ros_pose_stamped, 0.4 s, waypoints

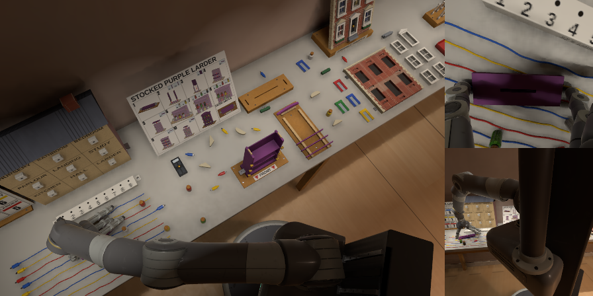R 792 128 23, 12 -8 -99, -40 -92 2, 152, tips 0 -93 176, 30 125 157, 0 90 178, -30 125 157. Base. Camera 277 131 1300, 12 -37 -92, -95 -31 0
pose: {position: {x: 0.7919, y: 0.1279, z: 0.0229}, orientation: {x: 0.977, y: -0.202, z: 0.065, w: 0.026}}
gripper: {position: 0.1523}
thumb: {thumb_x: 0.0000, thumb_y: -0.0929, thumb_z: 0.1761}
index: {index_x: 0.0303, index_y: 0.1246, index_z: 0.1572}
middle: {middle_x: 0.0000, middle_y: 0.0904, middle_z: 0.1781}
ring: {ring_x: -0.0303, ring_y: 0.1250, ring_z: 0.1565}
base: {forward: 0.0000, left: 0.0000, turn_left: 0.000}

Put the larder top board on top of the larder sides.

pose: {position: {x: 0.7927, y: 0.1283, z: 0.0178}, orientation: {x: 0.977, y: -0.202, z: 0.067, w: 0.025}}
thumb: {thumb_x: 0.0000, thumb_y: -0.0927, thumb_z: 0.1762}
index: {index_x: 0.0303, index_y: 0.1246, index_z: 0.1573}
ring: {ring_x: -0.0303, ring_y: 0.1243, ring_z: 0.1570}
